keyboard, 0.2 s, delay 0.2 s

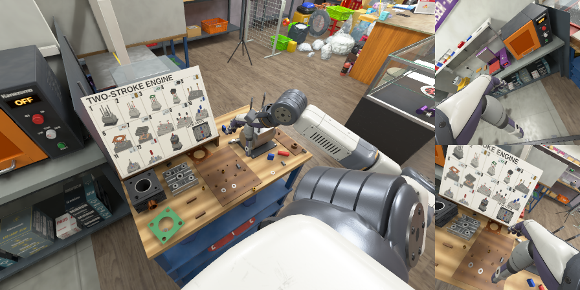R 69 476 460, -23 97 -13, -51 0 86, 96, tips 15 -12 123, 21 106 124, 4 106 125, -13 107 122, -28 104 102. L -575 170 -157, 0 100 0, 70 0 -72, 96, tips 15 12 123, 21 -106 124, 4 -106 125, -13 -107 122, -28 -104 102. Base. Head -44 47. Camera 685, 0 73 68, 100 0 0

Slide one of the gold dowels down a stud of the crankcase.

R> x24 index -2 0 0 middle 1 -34 -35 ring 2 -45 -35 little 5 -49 -16
